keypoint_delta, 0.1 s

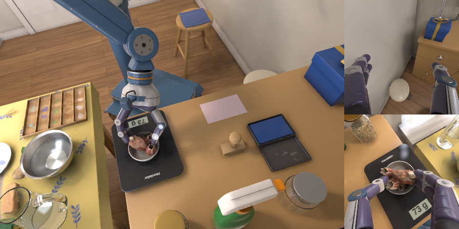R -135 484 263, -14 82 -56, -97 0 23, 54, tips 0 -37 145, 12 34 147, -12 34 147. L 385 369 886, 62 53 -58, -73 11 -67, 126, tips 0 75 145, 12 -74 147, -12 -74 147. Camera 556, -9 82 56, 99 11 0

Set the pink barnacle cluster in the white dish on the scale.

R500500500505500499496500502t500497500i500503500m500503500 L500500500500500500500500500
